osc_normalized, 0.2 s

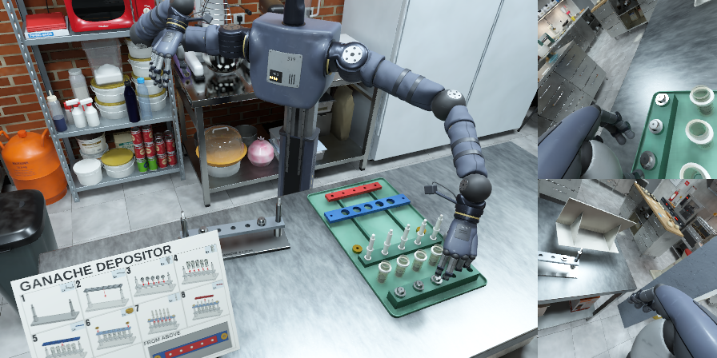R 380 -270 402, 0 0 -100, 100 0 0, 96, tips 15 -12 123, 21 106 124, 4 106 125, -13 107 122, -28 104 102. L 526 633 101, -1 -1 -100, -100 1 1, 41, tips 15 -19 124, 24 -75 125, 6 -75 125, -10 -40 66, -22 -40 59. Base. Camera 1364 475 914, -74 -31 -60, -40 92 2

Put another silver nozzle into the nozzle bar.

[0.000, 0.000, 0.000, 0.000, 0.000, 0.000, -1.00, 0.000, 0.000, 0.000, 0.000, 0.000, 0.000, 0.000, 0.000, 0.000, 0.000, 0.000, 0.000, 0.000, 0.000, 0.000, 0.001, 0.001, -0.020, 0.000, 0.000, 0.000, 0.14, 0.000, 0.000, 0.000, 0.000, 0.000, 0.000, 0.000, 0.000, 0.000, 0.000, 0.000, 0.000, 0.000, 0.000, 0.000, 0.000, 0.000, 0.000]
